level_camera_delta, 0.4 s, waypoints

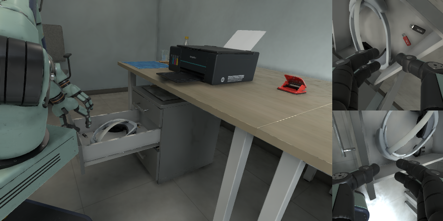R -402 475 862, 36 88 31, 83 -45 32, 32, tips 0 -28 176, 15 27 178, -15 26 178. L -468 479 1084, 54 84 5, -80 50 32, 32, tips 0 28 177, 15 -26 178, -15 -27 178. Camera 673, 3 38 92, 100 -7 0

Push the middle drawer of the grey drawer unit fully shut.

R460507470489458475499t500500500i500500500m500500500 L477479505500500500501t500500500i500500500m500499500
